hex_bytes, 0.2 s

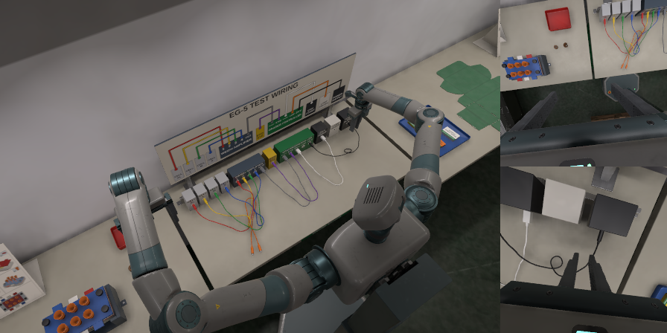R 503 1420 1236, 0 100 1, 79 0 61, 24. L -330 969 454, 0 100 0, 85 0 53, 128. Base. Camera 1513, -3 82 57, 100 4 0

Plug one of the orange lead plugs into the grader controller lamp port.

79959F8057F57FB5ECD0D8087FF803800800800000800800800
